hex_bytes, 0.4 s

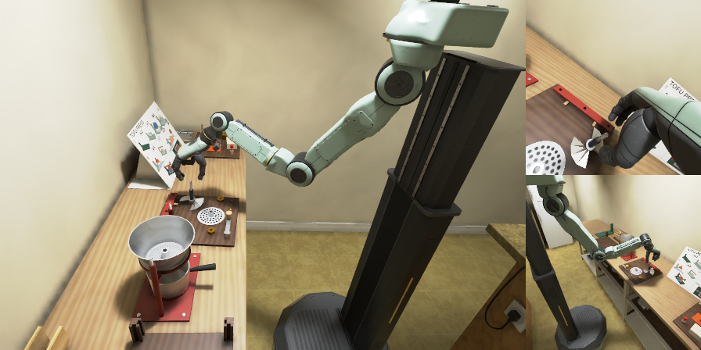R -241 654 1000, 0 100 0, -100 0 -4, 53, tips 20 20 149, 30 92 150, 8 92 150, -13 48 80. Base. Camera 809, 4 53 85, 100 -7 0

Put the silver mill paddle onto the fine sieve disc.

7FF8019018008008009DE80083E8008017BB8058007BE7FF800800800800800800
